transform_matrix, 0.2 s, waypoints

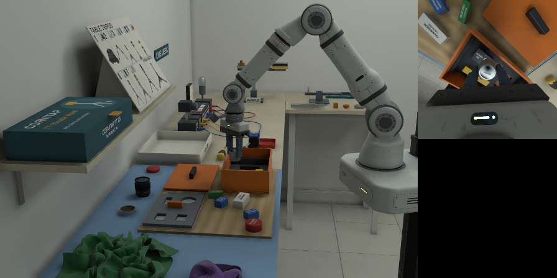R 531 -190 134, 0 1 -100, 44 -90 -1, 40. Base. Camera 923 1564 743, -16 -94 -29, -98 17 -2
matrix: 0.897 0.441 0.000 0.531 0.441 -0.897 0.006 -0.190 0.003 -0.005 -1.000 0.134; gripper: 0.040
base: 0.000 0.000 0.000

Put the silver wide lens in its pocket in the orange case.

matrix: 0.896 0.445 0.001 0.500 0.445 -0.896 0.002 -0.244 0.002 -0.001 -1.000 0.073; gripper: 0.031
